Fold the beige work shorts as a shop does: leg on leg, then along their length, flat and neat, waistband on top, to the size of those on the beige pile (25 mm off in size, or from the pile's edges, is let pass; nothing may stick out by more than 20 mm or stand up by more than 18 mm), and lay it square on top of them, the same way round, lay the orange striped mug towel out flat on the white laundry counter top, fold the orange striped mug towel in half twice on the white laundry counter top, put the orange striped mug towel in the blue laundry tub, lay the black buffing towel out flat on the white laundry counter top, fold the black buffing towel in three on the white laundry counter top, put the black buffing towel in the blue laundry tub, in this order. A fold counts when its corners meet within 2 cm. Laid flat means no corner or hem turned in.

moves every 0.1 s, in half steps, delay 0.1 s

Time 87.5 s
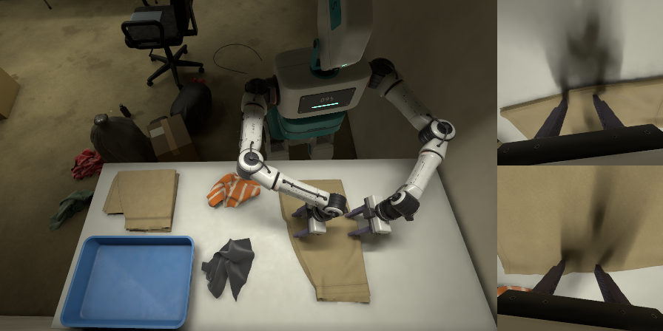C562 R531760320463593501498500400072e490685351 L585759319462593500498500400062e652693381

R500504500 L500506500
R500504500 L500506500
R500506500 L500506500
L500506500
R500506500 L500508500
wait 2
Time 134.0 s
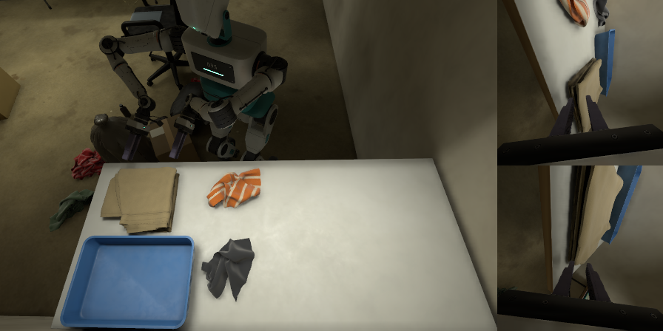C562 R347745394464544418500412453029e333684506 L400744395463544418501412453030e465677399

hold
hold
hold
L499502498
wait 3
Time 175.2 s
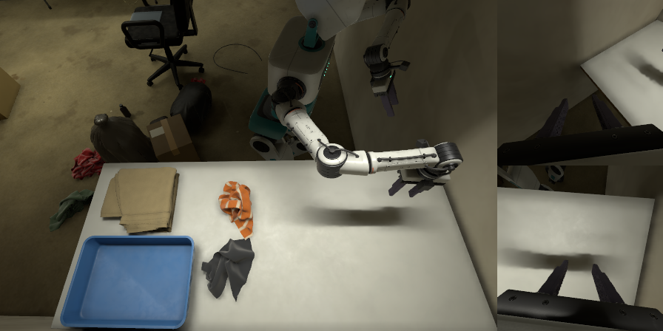C562 R623726338500600500599500489059e551671345 L637715427551582473453500412059e637651513

R497500500 B501500445
B501500438
L499500498 B500500432
B500500428
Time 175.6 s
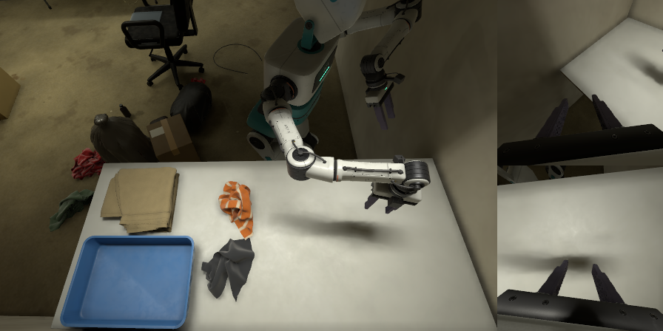C562 R597726324500600500596500472059e529671344 L627715409545582464438500422059e642652495

B500500425
R500500500 B500500423
B500500421
B500500421
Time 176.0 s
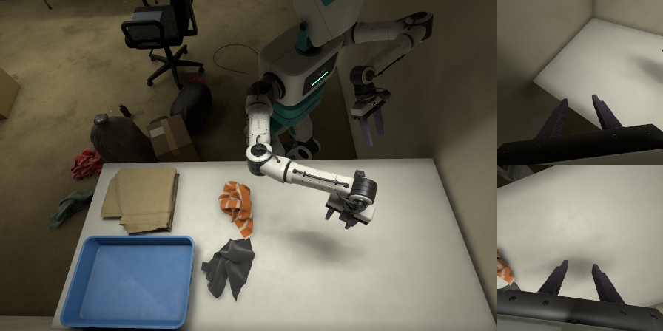C562 R559726314500600500587500450059e498671348 L608715389536582455421500438059e643651470

B500500422
R500500500 B500500425
B500500429
B500500433
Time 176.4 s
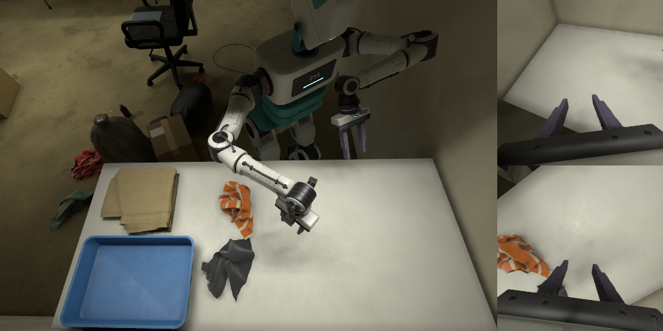C562 R520726312500600500572500431059e469671360 L586715374524582448409500459059e638651444

B500500438
B500500445
B500500453
B500500461
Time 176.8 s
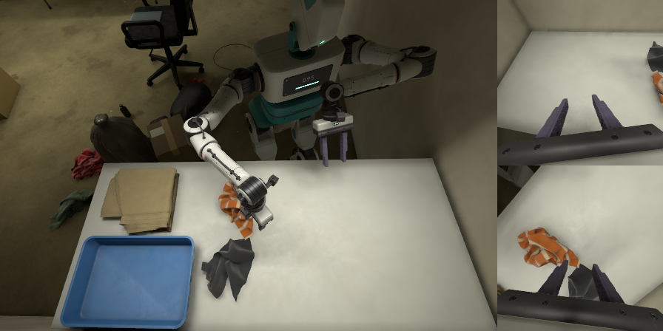C562 R490726317500600500559500419059e447671375 L566715366514582444403500476059e630651424

R503500500 B500500469
L503500500 B500500478
R502500499 B500500488
R503500498
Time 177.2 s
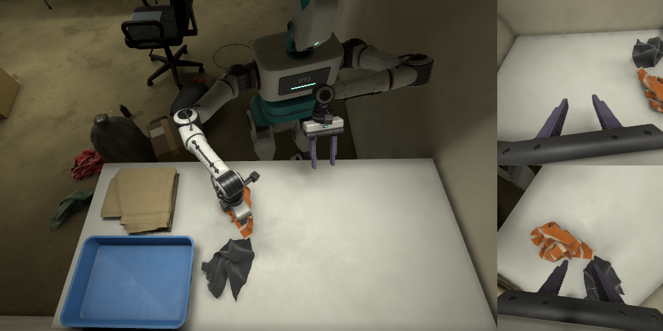C562 R477726322500600500551500414059e438671384 L557715364509582443401500484059e624651415

hold
hold
hold
R502510496499500498500
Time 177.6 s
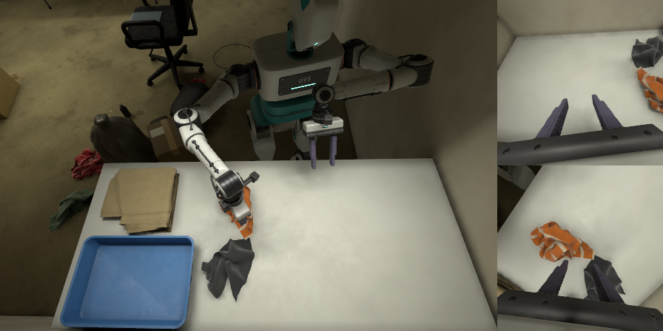C562 R477726321500600500551500414059e438671384 L557715364509582443401500485059e624651414

R506522491496500498496
R506536485495500496500
R507546482494498495493
R507550482491498494500
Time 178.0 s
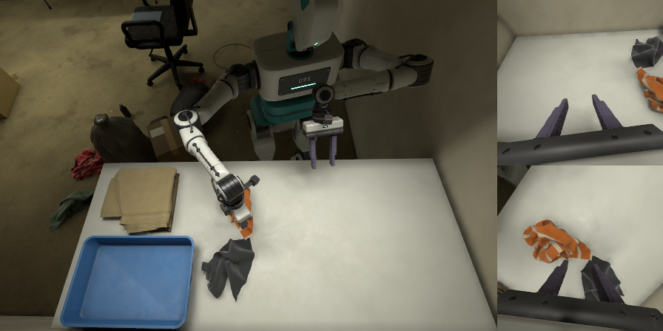C562 R478732319502600497551496414059e437673384 L556715364509582443401500485059e624652414

R506550485491500494500
R506548488491500494497
R506548491492500496496
R501550494495500496500
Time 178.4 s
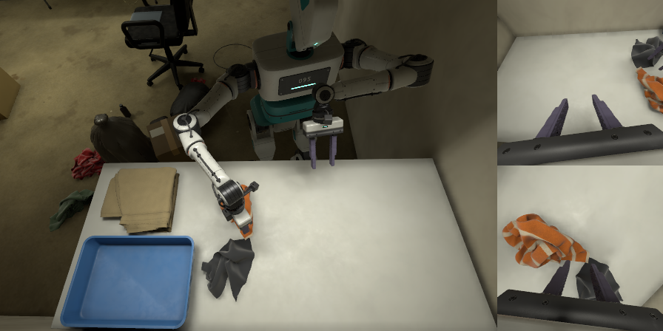C562 R480743316506599491552489415048e435678385 L556715364509582443401500485059e624652414

R500550497496500498500e490514507
R502550499e495512504
R502548499e498516501
R500540500e500514500
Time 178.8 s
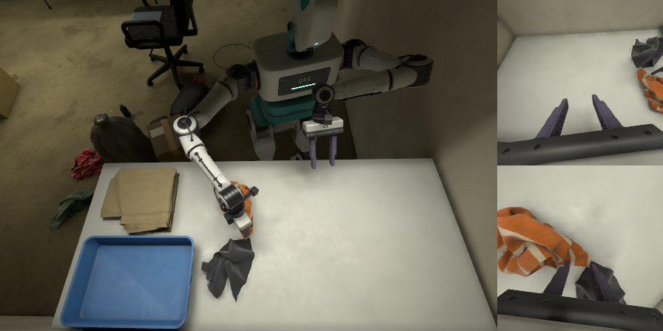C562 R480754315507599488551486415048e434682386 L556715364509582443401500485059e624652415

R500530500
R500514500
R500504500
hold
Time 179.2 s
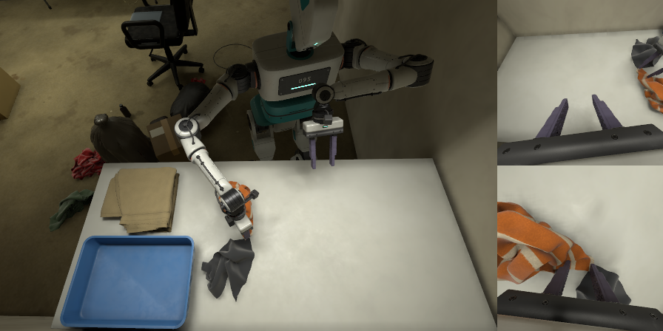C562 R480759315507599488552486415048e434685386 L556715364509582443401500485059e624652414

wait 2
R500502500
hold
R500504500
R500504500
R500504500
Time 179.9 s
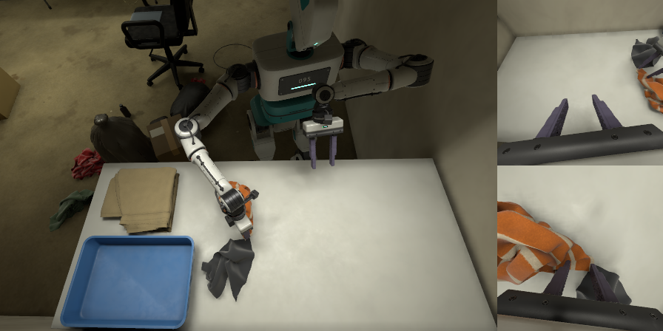C562 R480760315507599488551486415048e434685386 L556715364509582443401500485059e624651414

hold
R500504500
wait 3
R498504501
R495504504
R493504508
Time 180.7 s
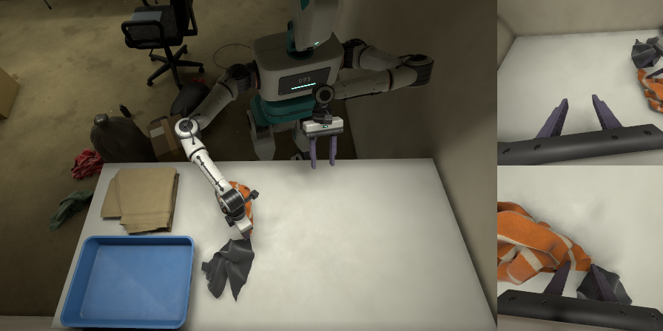C562 R480760316507599488552486415048e434685386 L557715364509582443401500485059e624651414

R492504509
R490504510
R490506510
R490506510
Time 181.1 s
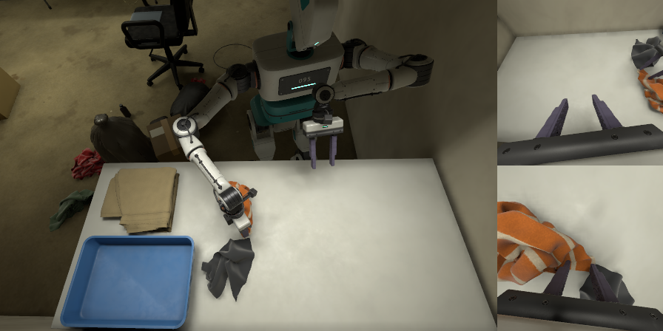C562 R478760317507599488551486415047e432685387 L557715364509582443401500485059e624652414

R492506509
R492508506500500500500
hold
hold
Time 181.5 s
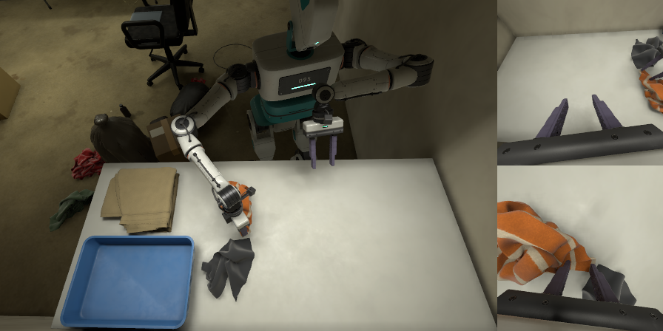C562 R477760318507599488552486415047e430685388 L557715364509582443401500485059e624651414

hold
R497510502505500504500
R497510502509500506500
R497512502510500507500
R497512502510498507500
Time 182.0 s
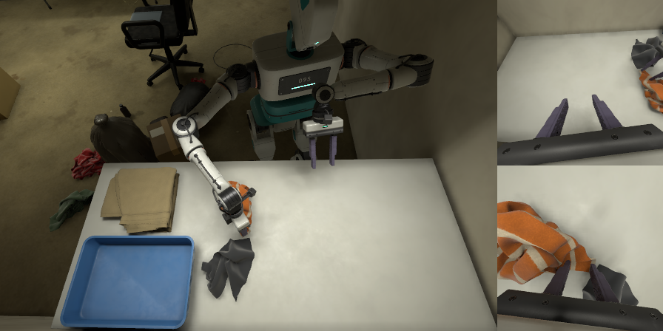C562 R477761318506599491552490415047e432685387 L557715364509582443401500485059e624651414

R497512502510498507500
R498510501510500507500
R498510501
hold
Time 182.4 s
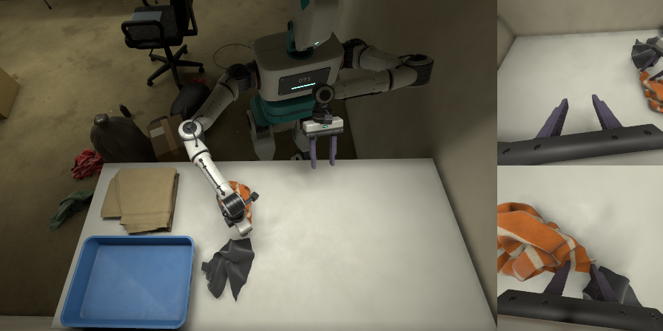C562 R477761319501600499553499415048e438685383 L557715364509582443401500485059e624651414

R497508502501500502500
hold
R498508501500500500500
hold
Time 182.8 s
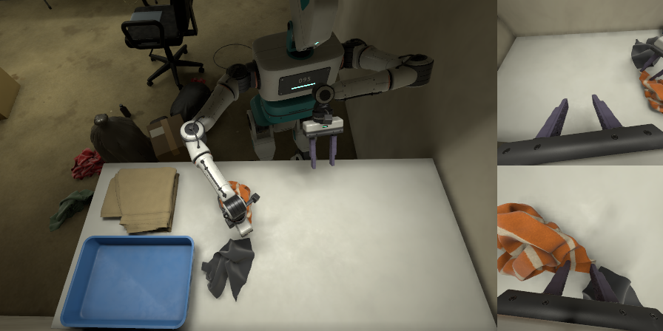C562 R477762319500600501553501415048e439685382 L556715364509582443401500485059e624651414

R498506501
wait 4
R498508501
hold
hold
hold
R497506502500500500492
R495506506
R493508508500500500490
R493506508
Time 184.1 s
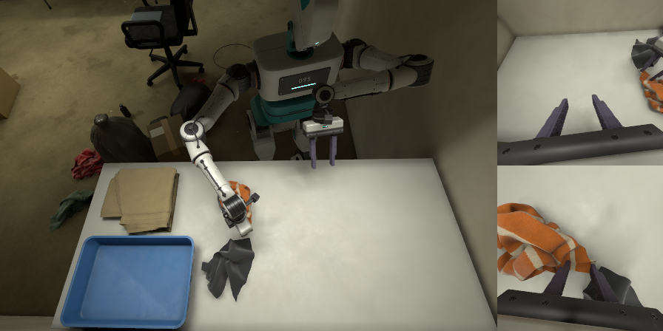C562 R477762319500600501553500415048e439685383 L557715364509582443401500485059e624652414

R495506506500500500490
R493508508
R493506508500500500490
R493506508500500500490
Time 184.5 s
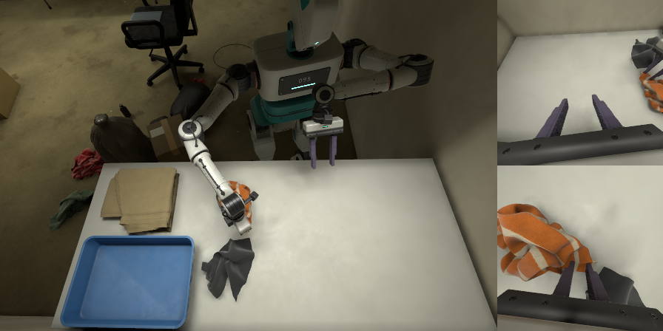C562 R476762320500600500553500415027e437685384 L557715364509582443401500485059e624651414

R495506506498500501495
R493508508
R493506508500500500495
R492506509
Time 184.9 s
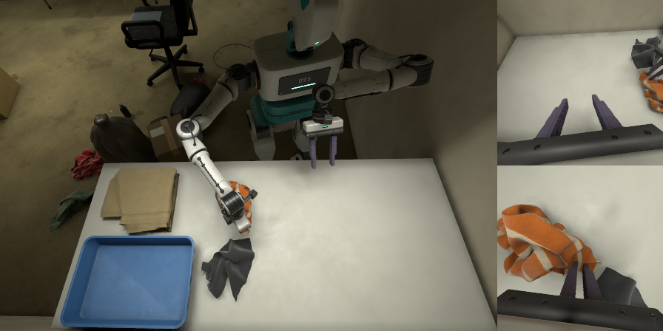C562 R475762322500600500553500415012e435685385 L557715364509582443401500485059e624651414

R495508506500500500495
R496506505
hold
R497506502
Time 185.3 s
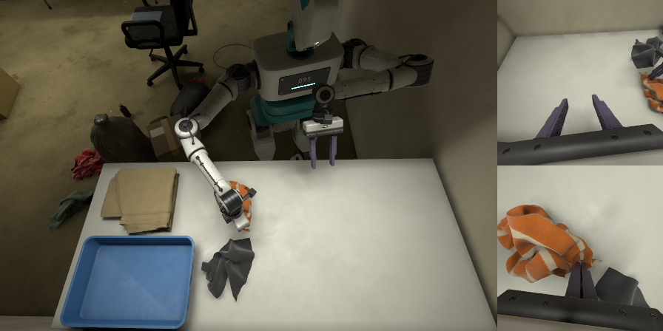C562 R474762323500600500553500415001e434685386 L557715364509582443401500485059e624651414

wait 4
R497508502
hold
hold
R497496502501502502510
R498482501504502502523
R504464495
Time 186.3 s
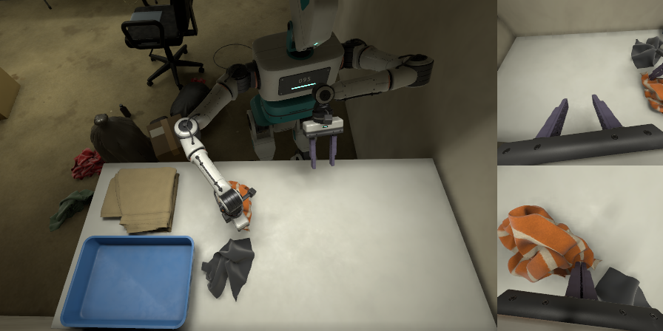C562 R474761323500600500552500415001e434685386 L556715364509582443401500485059e624652414

R510452490500500500540
R515450486500500500533
R518454481500502500522
R518466481
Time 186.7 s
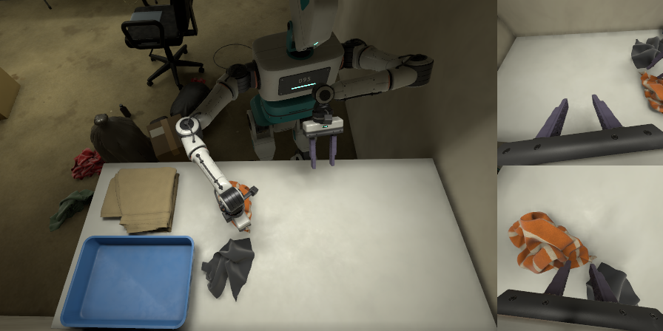C562 R476751321500600501552501415055e436682384 L556715364509582443401500485059e624651414

R515476484
R508488491
R502496496
hold
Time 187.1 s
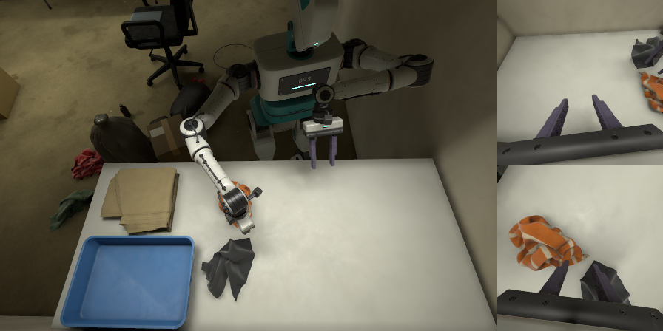C562 R479746318500600501551501414056e441680382 L557715364509582443401500485059e624651414

R500500500
hold
R500500500500506500500
R500500500500516500500
R503502500500524500500
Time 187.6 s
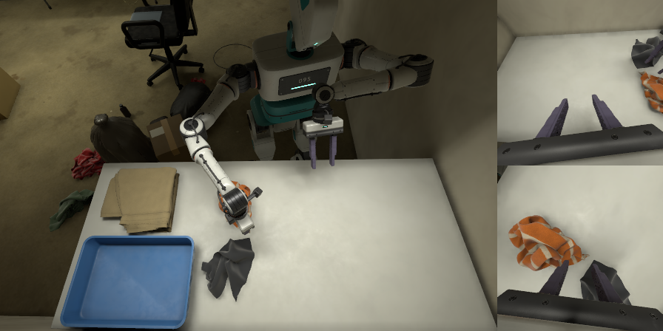C562 R479746318500600501550501413056e441680382 L556715364509582443401500485059e624651414

R503502500498530501500
R502500499498534501500e502492499
R500500500500534500500
R501500502500534500500
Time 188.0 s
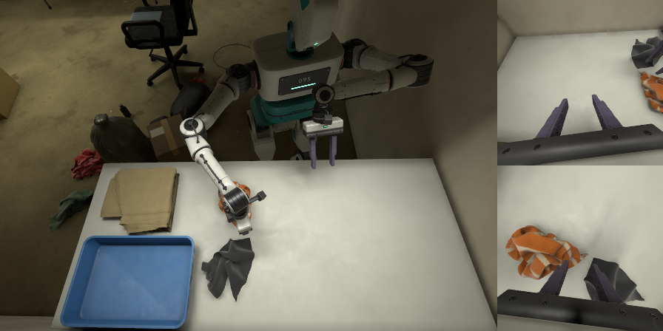C562 R479746318499600500533501406056e441680382 L556715364509582443401500485059e624651414

R503502500500534500500
R502500499500534500500
R502500499500534500497
R501502502500534500500
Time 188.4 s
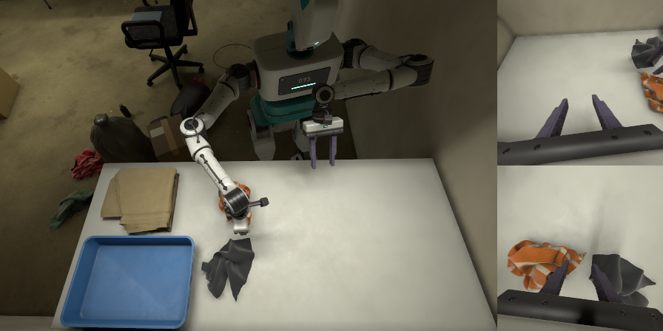C562 R480746318500600501504501400056e441680381 L556715364509582443401500485059e624651414

R501502502500534500500
R502502499500534500500
R503502500500534500500
R503502500500534500500
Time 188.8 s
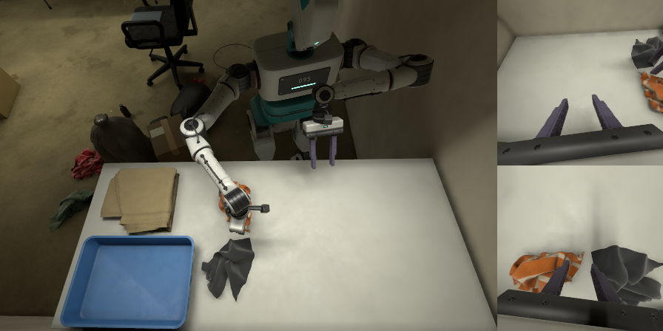C562 R480747318500600501477501403053e441680381 L556715364509582443401500485059e624651414

R500500500500532500500e502496499
R503502500500532500500
R503502500500534500500
R503502500500534500500
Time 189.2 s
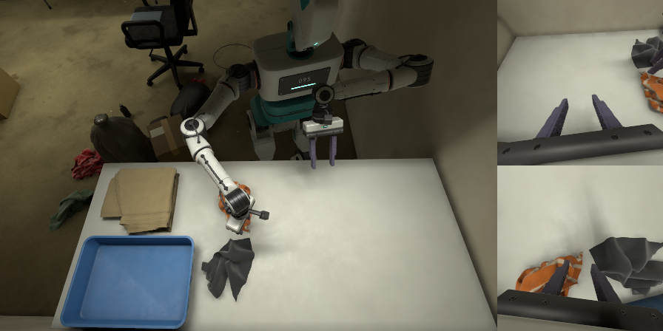C562 R481747318500600501453500412053e441680381 L556715364509582443401500485059e624652414

R503502500500534500500
R503502500500534500500
R503502500500534500500e503494498
R503504500500534500500
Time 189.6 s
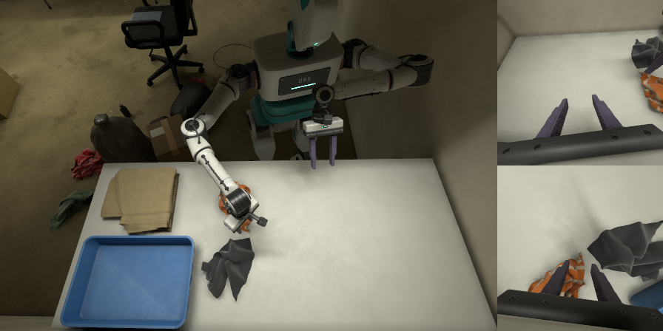C562 R481747318500600501431500427053e441680381 L556715364509582443401500485059e624651414

R503504500500534500497
R501506502500532500500
R503508500500532500500
R504512502500534500500
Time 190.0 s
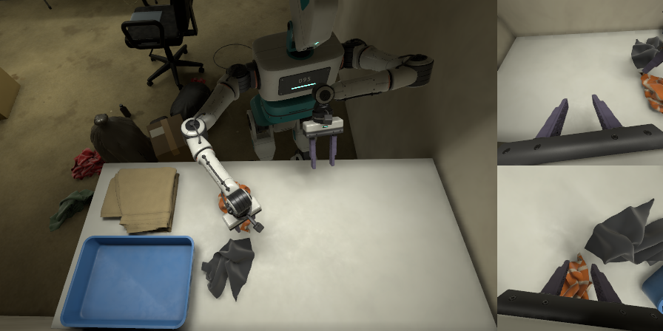C562 R482748318500600501415500448053e442680381 L556715364509582443401500485059e624651414

R504516502500534500500
R501520502500530500500
R500524500500524500500
R500532500500514500500
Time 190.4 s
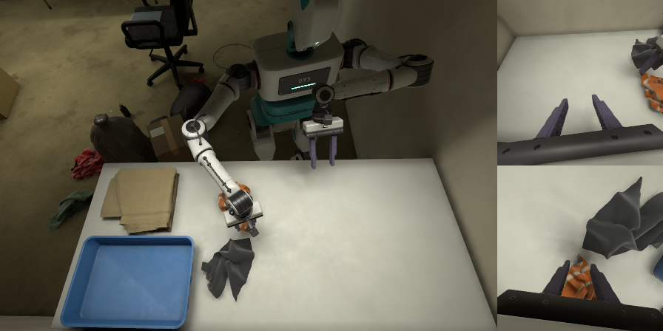C562 R482752318500600501404500471050e442682381 L556715364509582443401500485059e624651414

R500540500
R500538500e502510499
R500530500e502504499
R500516500
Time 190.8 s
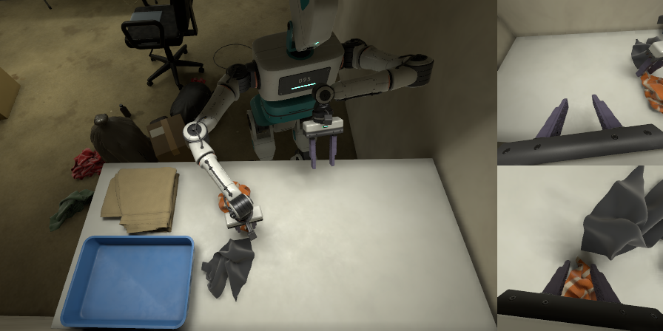C562 R482760318500600501403500477050e442685381 L556715364509582443401500485059e624651414

hold
hold
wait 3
R501500502500500500493
R501498502500500500487
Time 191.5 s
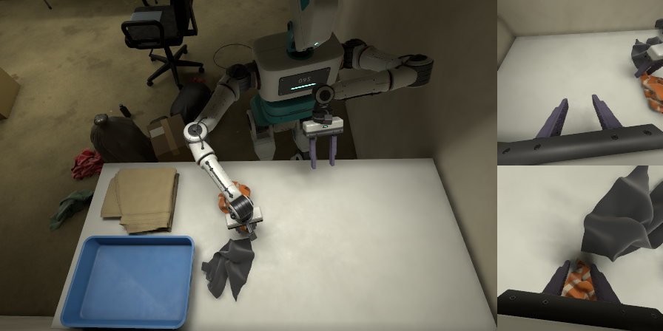C562 R482762318500600501403500477050e442685381 L556715364509582443401500485059e624652414

hold
R498498501
R500498503500500500491
hold
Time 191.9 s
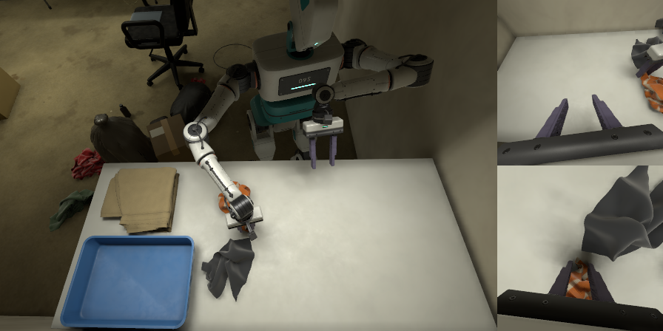C562 R482761319500600501403500477037e442685381 L557715364509582443401500485059e624652414

hold
R500500500500500500492
hold
R500500500500500500490
